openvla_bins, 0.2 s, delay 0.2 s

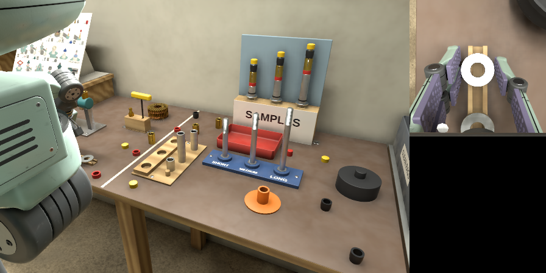R -483 27 920, -45 67 59, 43 -42 80, 39. Base. Camera 1236, -1 -88 -47

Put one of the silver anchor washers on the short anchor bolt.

130 111 119 128 128 128 0 128 128 128
